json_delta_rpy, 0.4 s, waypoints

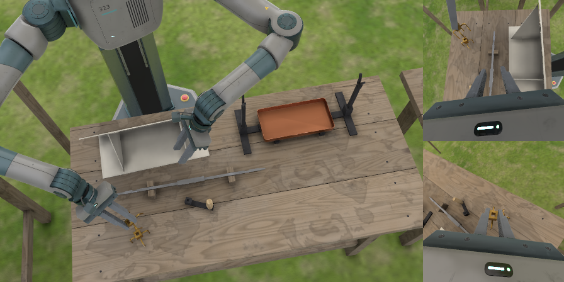R 687 -290 174, 45 37 -81, 16 -93 -34, 23. L 577 -43 232, -5 -47 -88, -99 13 -2, 42. Base. Camera 1164 -158 1492, -41 16 -90, 46 88 -5

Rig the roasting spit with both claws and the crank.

{"right": {"position": {"x": -0.3, "y": -0.2, "z": 0.5}, "grip": 0.10}, "left": {"position": {"x": 30.8, "y": 2.8, "z": -163.6}, "rotation": {"roll": 27.9, "pitch": -2.5, "yaw": -11.2}}}
